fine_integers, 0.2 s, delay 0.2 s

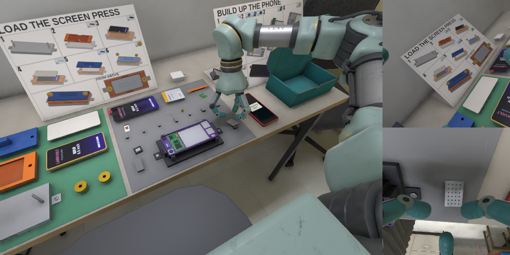R 414 -348 847, -32 1 -95, -41 -90 13, 39, tips 0 -28 133, 24 13 133, -23 14 133. L 503 276 1047, 75 -66 -6, -66 -75 -1, 142, tips 0 82 147, 71 -41 147, -71 -41 147. Base. Head -27 49. Camera 94 -35 1284, 58 -30 -76, -45 -89 0
41420,-34820,84699,29664,-6803,-4900,3853,0,-2761,13314,2361,1335,13260,-2340,1361,13254,50308,27607,104666,18613,-7136,17568,14210,0,8201,14657,7109,-4103,14653,-7108,-4105,14653,0,0,0,-4712,8550

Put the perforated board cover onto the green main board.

41346,-35989,84193,29265,-7044,-5265,3864,0,-2755,13315,2392,1343,13273,-2329,1396,13268,50295,27624,104666,18605,-7136,17577,14210,0,8201,14657,7109,-4103,14653,-7109,-4105,14652,1,-17,1,-4708,8546
